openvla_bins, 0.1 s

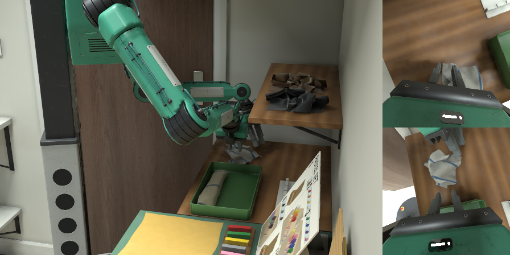R 162 73 1896, 18 62 77, 94 11 -31, 27. L 265 59 2019, 33 94 2, -71 26 -65, 28. Base. Camera 1629, -1 -94 -35

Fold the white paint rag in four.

128 128 128 128 128 128 64 129 131 128 131 127 130 65 128 128 128
